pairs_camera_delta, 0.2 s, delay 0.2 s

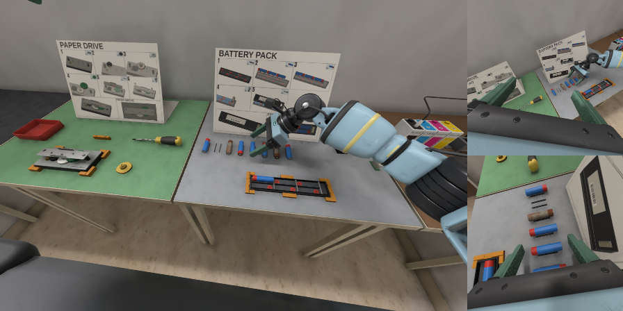R 72 -42 559, -68 43 60, 11 -75 65, 86. L -208 -175 123, 36 -27 89, 72 68 -9, 110. Base. Camera 430, 0 -66 -75

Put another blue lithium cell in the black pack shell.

R: position x=+0 y=+4 z=+4 | L: position x=+0 y=+0 z=+0 | base forward=+0 left=+0 turn_left=+0.0
